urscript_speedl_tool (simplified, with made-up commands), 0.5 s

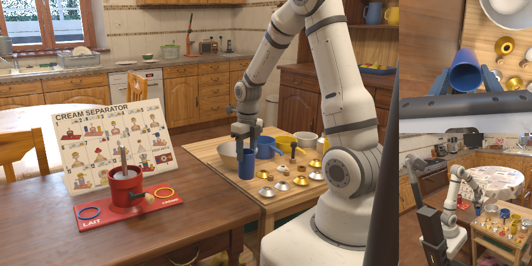R 149 450 1031, 0 100 0, 74 0 67, 55. Base. Camera 582, -1 33 94, 100 3 0

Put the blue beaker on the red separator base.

speedl(in_tool([0.090, -0.194, -0.120, 0.00, 0.00, 0.00]), a=5)
rq_move(140)
set_base([0.000, 0.000, 0.000])
